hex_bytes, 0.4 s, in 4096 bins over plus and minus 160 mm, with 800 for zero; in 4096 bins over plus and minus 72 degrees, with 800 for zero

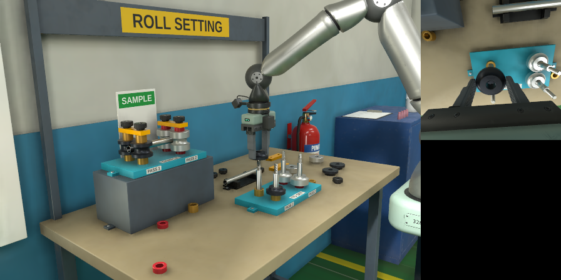R 137 268 1089, 0 100 0, 67 0 74, 57. Base. Camera 1272, -1 20 98, 100 3 0

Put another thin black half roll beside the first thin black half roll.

7FA7FC8C080080080092C800800800
